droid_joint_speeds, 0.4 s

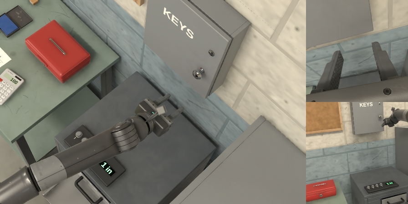R joints -8 16 -25 74 40 28 -35, 792 -106 467, 93 -1 -36, -1 -100 -1, 49. Camera 241 -435 1804, 34 25 -90, 72 -69 8

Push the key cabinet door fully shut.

[-0.02, -0.04, -0.01, 0.04, -0.03, -0.01, 0.01, 0.55]
